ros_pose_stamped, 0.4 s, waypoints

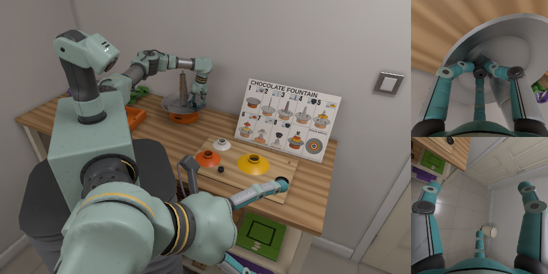R 259 -404 447, 80 19 -57, 46 -81 36, 142, tips 0 -82 147, 71 41 147, -71 41 147. L 462 598 93, -19 17 -97, -89 -44 10, 21, tips 0 19 147, 16 -10 147, -16 -8 146. Camera 103 -636 820, 26 76 -59, 95 -32 0
right_pose: {position: {x: 0.2587, y: -0.4039, z: 0.4466}, orientation: {x: 0.833, y: 0.303, z: 0.460, w: 0.050}}
right_gripper: {position: 0.1421}
right_thumb: {thumb_x: 0.0000, thumb_y: -0.0818, thumb_z: 0.1467}
right_index: {index_x: 0.0707, index_y: 0.0407, index_z: 0.1467}
right_middle: {middle_x: -0.0707, middle_y: 0.0407, middle_z: 0.1467}
left_pose: {position: {x: 0.4620, y: 0.5975, z: 0.0930}, orientation: {x: -0.840, y: 0.527, z: 0.129, w: 0.022}}
left_gripper: {position: 0.0214}
left_thumb: {thumb_x: 0.0000, thumb_y: 0.0192, thumb_z: 0.1466}
left_index: {index_x: 0.0158, index_y: -0.0104, index_z: 0.1465}
left_middle: {middle_x: -0.0158, middle_y: -0.0084, middle_z: 0.1459}

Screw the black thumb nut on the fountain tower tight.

right_pose: {position: {x: 0.2583, y: -0.4038, z: 0.4465}, orientation: {x: 0.833, y: 0.303, z: 0.459, w: 0.051}}
left_pose: {position: {x: 0.4617, y: 0.5983, z: 0.0931}, orientation: {x: -0.583, y: 0.801, z: 0.130, w: -0.029}}
left_gripper: {position: 0.0051}
left_thumb: {thumb_x: 0.0000, thumb_y: 0.0075, thumb_z: 0.1410}
left_index: {index_x: 0.0032, index_y: -0.0002, index_z: 0.1387}
left_middle: {middle_x: -0.0038, middle_y: -0.0027, middle_z: 0.1397}
